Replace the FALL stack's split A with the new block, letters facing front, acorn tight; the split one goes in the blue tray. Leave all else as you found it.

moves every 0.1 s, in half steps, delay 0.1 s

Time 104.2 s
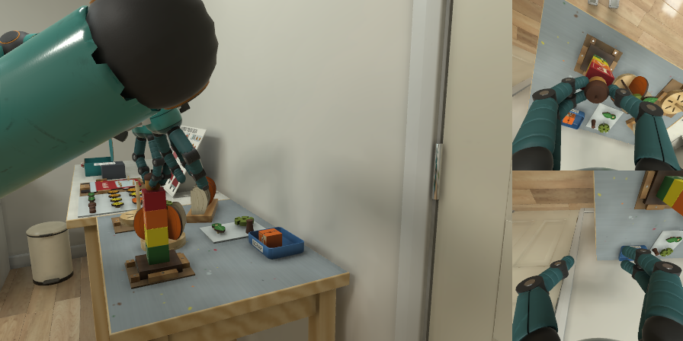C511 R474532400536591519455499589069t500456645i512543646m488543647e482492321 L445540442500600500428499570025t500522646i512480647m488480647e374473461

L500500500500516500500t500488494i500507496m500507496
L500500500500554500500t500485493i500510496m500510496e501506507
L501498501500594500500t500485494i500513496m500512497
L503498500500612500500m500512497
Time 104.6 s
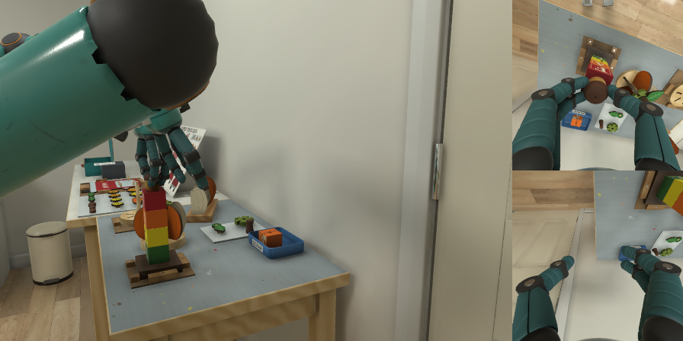C511 R474532399536591519455499589069t500456645i512543646m488543647e482492321 L445541442499600500443499582023t500520644i512480645m488480645e374474462

L501498501500616500500
L501498501500616500500
L503498500501616499500
L501498499501616499500e505520512
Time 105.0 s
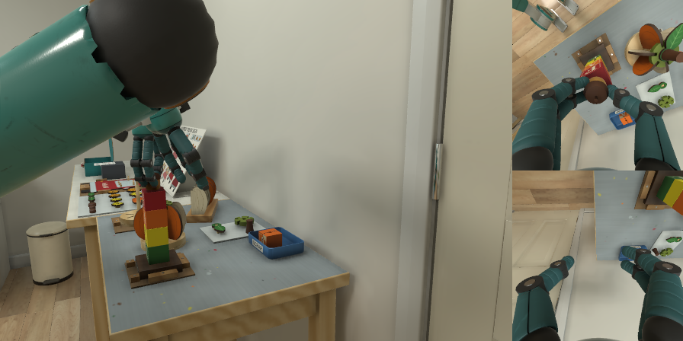C511 R474532399536591519455499589069t500456645i512543646m488543647e482491321 L446541442500600500535500594022t500520644i512481646m488481646e375481468

L501498499501618499500
L501498499500616500500
L501498499500616500500
L500498497501618499500e505516509
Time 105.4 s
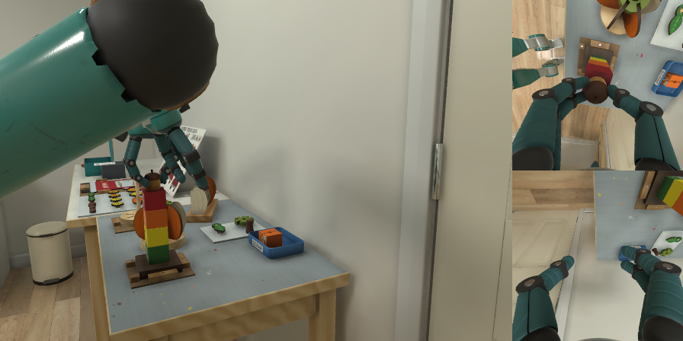C511 R474532399536591519455499589069t500456645i512543646m488543647e482492321 L446541442500600500594500534022t500520645i512481646m488481646e377487471

L499498499501618499500
L500498497501616499500
L500500497500616500500
L500498497500618500500
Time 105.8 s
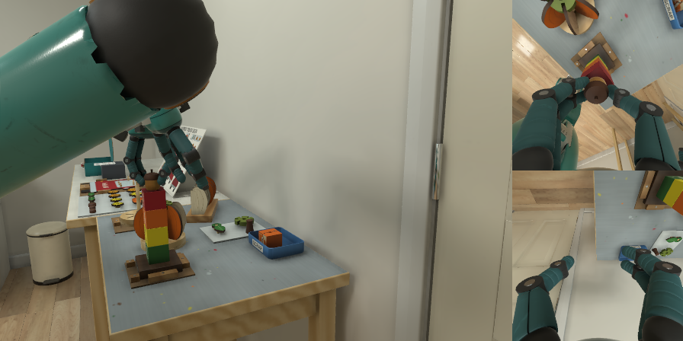C511 R474532400536591519455499589069t500456645i512543646m488543647e482492321 L446541441500600500587500450022t500520645i512481646m488481646e378491472

L499498499500618500500e503514506
L497498500499616499500
L499498499499616499500
L499498501500616500500
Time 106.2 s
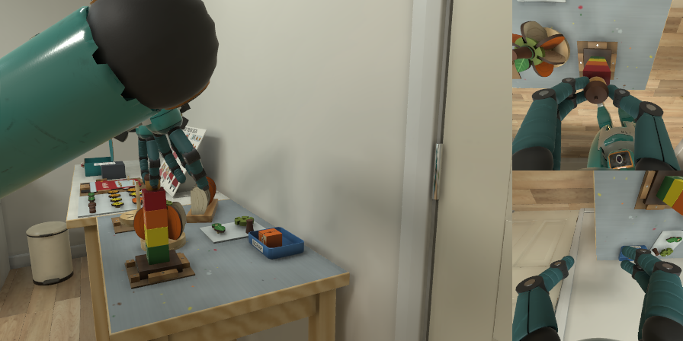C511 R474532399536591519455499589069t500456645i512543646m488543647e482492321 L446541441500600500528500404022t500520645i512481646m488481646e379494474

L497498500500618500500
L499498501500616500500e506514503
L499498499500616500500
L500498500500618500500
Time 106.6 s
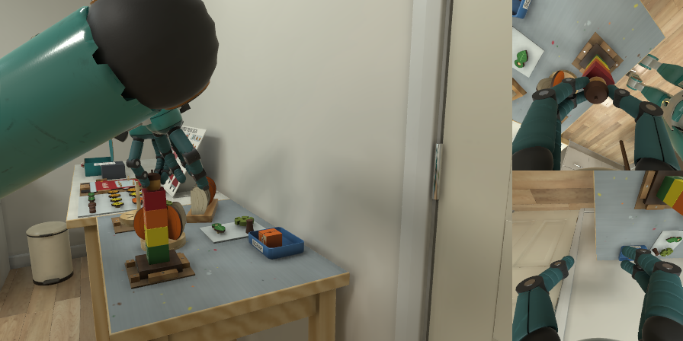C511 R474532400536591519455499589069t500456645i512543646m488543647e482492321 L445541441500600500445500416022t500520645i512481646m488481646e380498475

L499498501500616500500
L499498501500616500500
L499498501501610501500e503506500
L500498500501570501500
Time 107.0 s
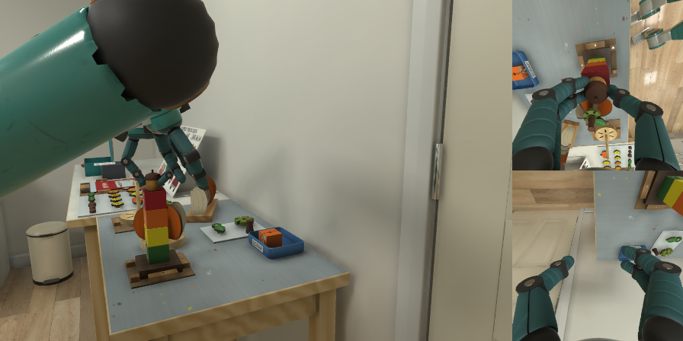C511 R474532400536591519455499589069t500456645i512543646m488543647e482492321 L445541441500600500401500488022t500520645i512481646m488481646e381502476

hold
L500498500499504501500
hold
hold
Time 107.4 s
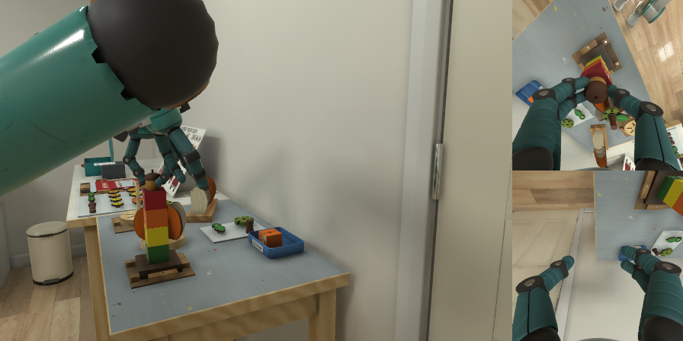C511 R474532399536591519455499589069t500456645i512543646m488543647e482492321 L445541441500600500402500519022t500520645i512481646m488481646e381502476

hold
hold
hold
L499496499
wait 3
L499498501500504500500t500492498i500506499m500506499
L499498501500506500500t500501500i500501500m500501500
Lt500501500i500499500m500499500
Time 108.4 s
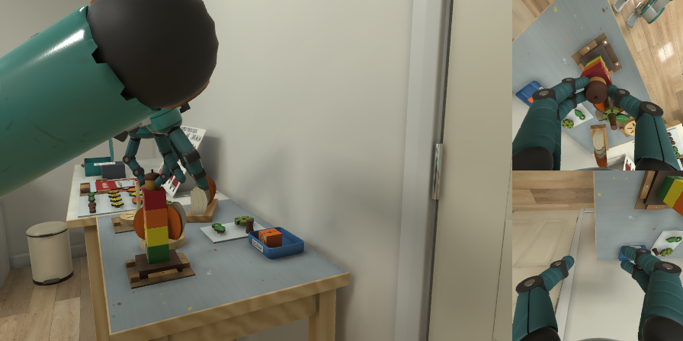C511 R474532399536591519455499589069t500456645i512543646m488543647e482492321 L445541441500600500402500521023t500521645i512480646m488480646e381502476

L500498500500494500500t500502500i500497500m500497500
L500498497500454500500t500503500i500496500m500496500
L500498497500410500500t500505500i500494500m500494500
L501500499500388500500t500506500
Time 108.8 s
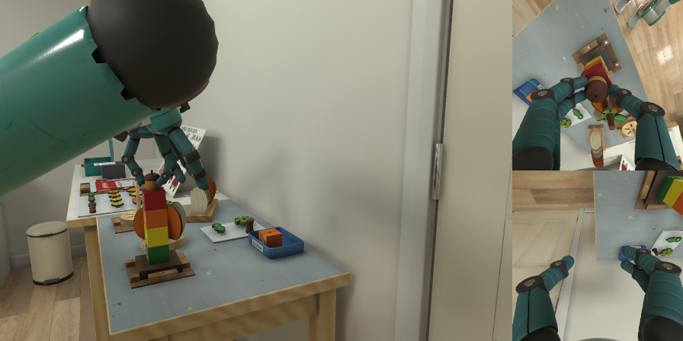C511 R474532400536591519455499589069t500456645i512543646m488543647e482492321 L445540441500600500400500508029t500524645i512478646m488478646e381502476

L501500499500384500500t500504500
L501500499499382501500i500498500m500498500e493480495
L500500500499384501500
L500500500500386500500
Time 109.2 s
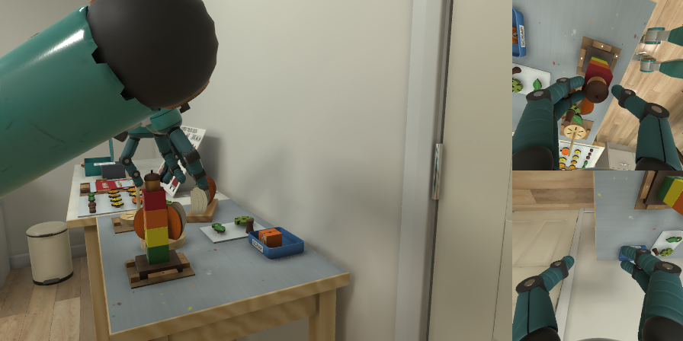C511 R474532399536591519455499589069t500456645i512543646m488543647e482492321 L445540441500600500429499430039t500529645i512473646m488473646e380498475

L501500499500382500500
L501500499499384499500
L501500501500384500500e490478495
L501500501500386500500
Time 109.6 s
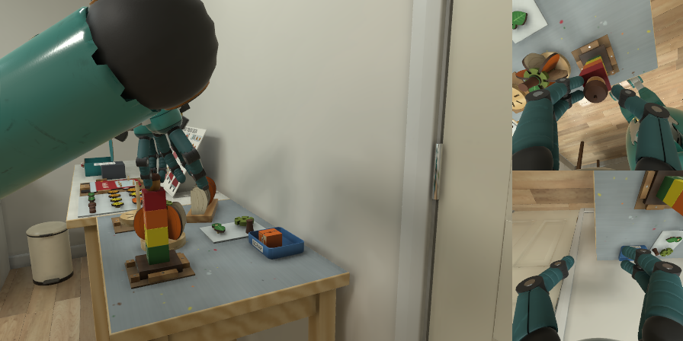C511 R474532399536591519455499589069t500456645i512543646m488543647e482492321 L446540441500600499507499400040t500529645i512472646m488472646e379495474

L501498501500384500500
L500500500500384500500
L500500500500384500500e492476491
L500500500500384500500
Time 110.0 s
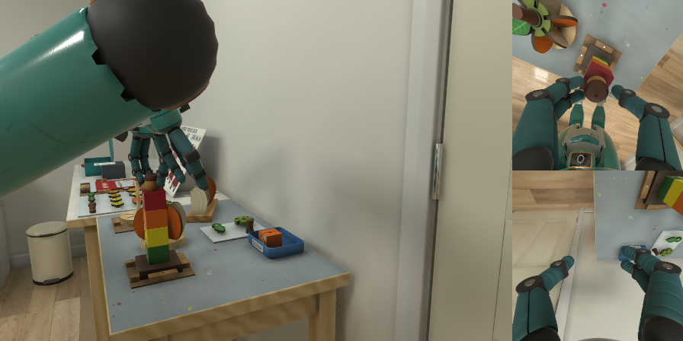C511 R474532399536591519455499589069t500456645i512543646m488543647e482492321 L446540441500600500580500441040t500529645i512472646m488472646e378491473

L501500501500384500500
L501500501500384500500
L500500500500386500500e494474487
L499498501500384500500
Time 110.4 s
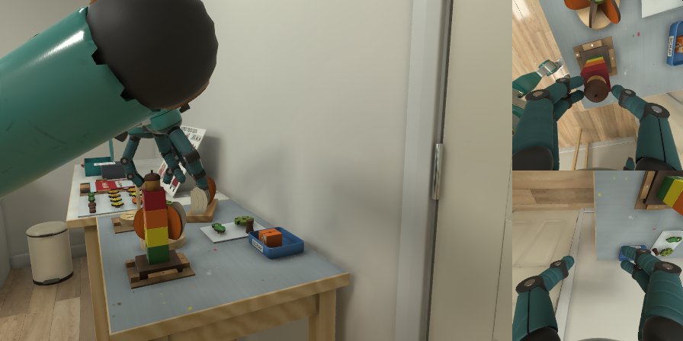C511 R474532400536591519455499589069t500456645i512543646m488543647e482492321 L446540441500600500594500533040t500529645i512472646m488472646e376485470

L499500501500384500500
L499502501500384500500
L500500500500384500500e494474481
L499498499500384500500
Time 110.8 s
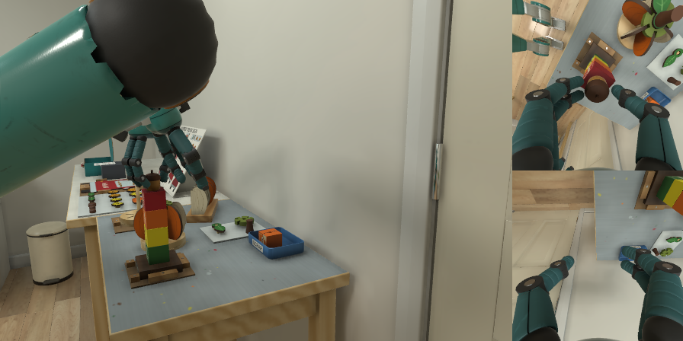C511 R474532400536591519455499589069t500456645i512543646m488543647e482492321 L446541442500600501536499593040t500529645i512472646m488472646e375480467

L499498499500392500500
L499500501499432499500
hold
hold
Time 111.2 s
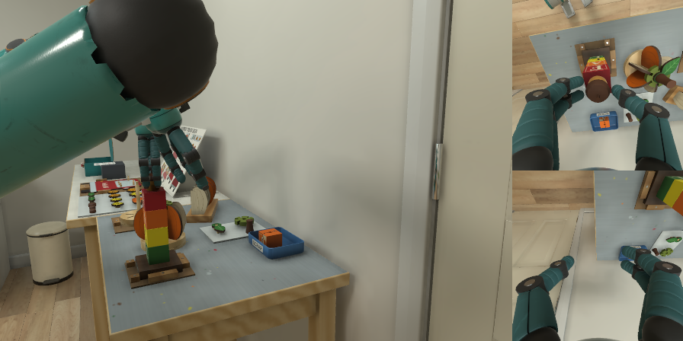C511 R474532399536591519455499589069t500456645i512543646m488543647e482492321 L446540442500600501474500597040t500529645i512472646m488472646e374476464

hold
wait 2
L500502500
hold
hold
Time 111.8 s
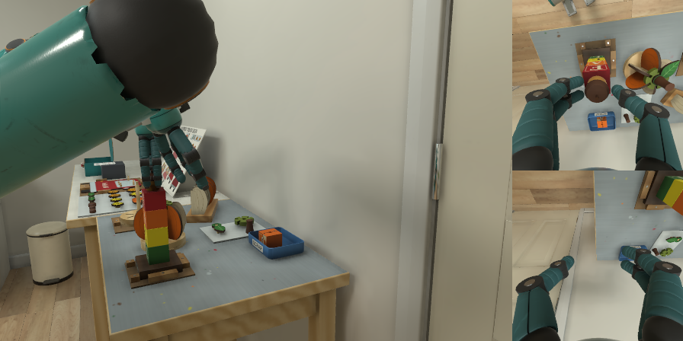C511 R474532399536591519455499589069t500456645i512543646m488543647e482492321 L446541442500600500474500597040t500529645i512472646m488472646e374477465

hold
L500500500500504500500t500492500i500508500m500508500
L500500500500508500500t500488500i500512500m500512500
L500500500500508500500t500488500i500512500m500512500
L500500500500508500500t500497499i500502499m500502499
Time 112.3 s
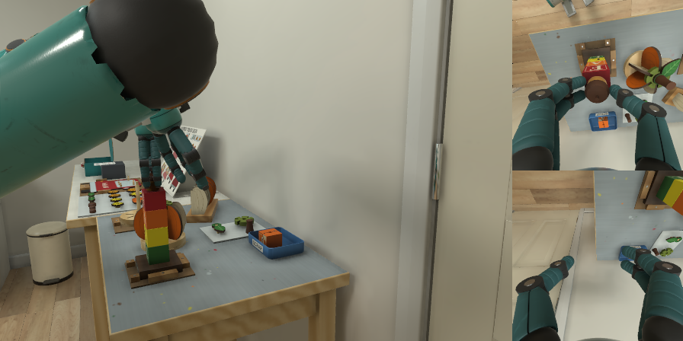C511 R474532399536591519455499589069t500456645i512543646m488543647e482492321 L446541442500600500478500598026t500522646i512479647m488479647e374477465

L500500500500510500500t500487494i500508496m500508496
L500500500500516500500t500476487i500517492m500516492
L501500499500554500500t500472485i500521491m500520491
L501498499501596501500t500471486i500523491m500522491e507518510
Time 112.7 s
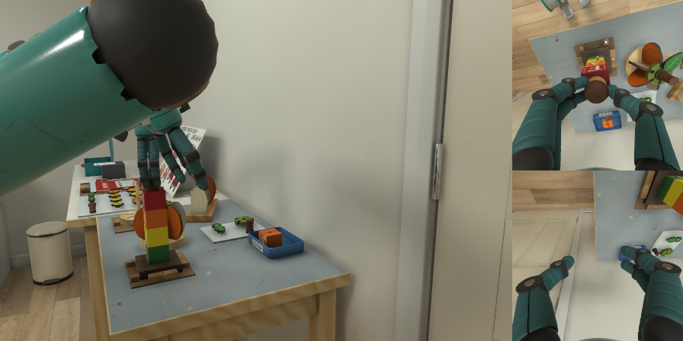C511 R474532399536591519455499589069t500456645i512543646m488543647e482492321 L446541442500600500485500599023t500520645i512480646m488481646e374478465

L503498500501614501500t500472486
L503498500501618499500
L500498500501618499500
L500498500501618499500e504516510
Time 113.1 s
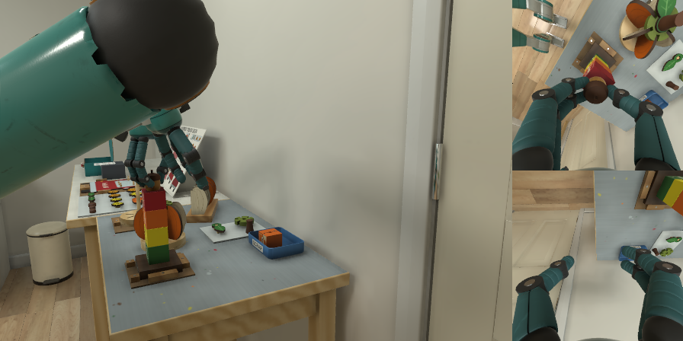C511 R474532399536591519455499589069t500456645i512543646m488543647e482492321 L446541442500600500568500574021t500519644i512480646m488481645e376484469

L501498499501618499500
L501498499501618499500
L500498497500620500500
L500498497500618500500
